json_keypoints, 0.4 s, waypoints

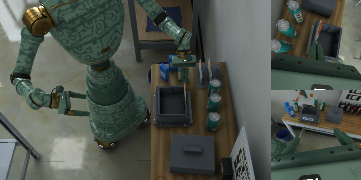R 397 -269 272, 42 76 -50, 91 -33 26, 110. L 536 202 185, 47 -33 -82, -61 -79 -3, 2. Base. Camera 1170 -422 1397, -50 27 -82, 59 80 -10
{"right": {"points": [346.7, -360.0, 331.7, 338.2, -247.2, 255.2, 456.1, -290.6, 288.8]}, "left": {"points": [480.1, 241.7, 282.9, 529.6, 193.0, 184.5, 542.9, 210.2, 185.1]}, "base": [0.0, 0.0, 0.000]}

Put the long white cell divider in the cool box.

{"right": {"points": [346.6, -360.0, 331.7, 338.2, -247.2, 255.3, 456.0, -290.6, 288.8]}, "left": {"points": [486.8, 164.2, 269.8, 535.7, 114.7, 171.5, 548.1, 130.8, 171.7]}, "base": [0.0, 0.2, 0.000]}
